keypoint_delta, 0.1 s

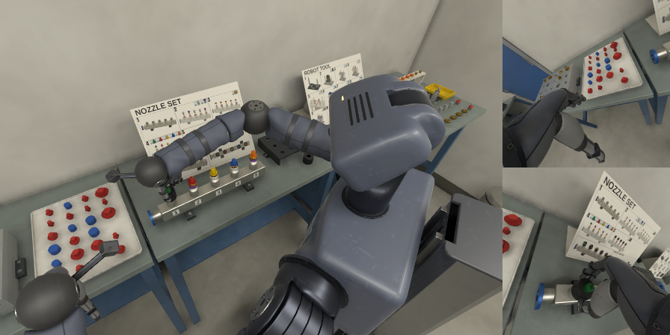R -257 639 539, 0 100 0, -10 0 100, 35, tips 10 21 124, 27 70 126, 6 73 126, -10 43 56, -22 42 51. L -361 594 208, 0 100 0, 83 0 -56, 96, tips 15 12 123, 21 -106 124, 4 -106 125, -13 -107 122, -28 -104 102. Base. Camera 761, 1 70 71, 100 -1 0

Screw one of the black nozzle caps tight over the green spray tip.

R502500499500500494500500508t500495500i499504500m500504500r500499500l500500500 L501499500500501500500501500 B500500500
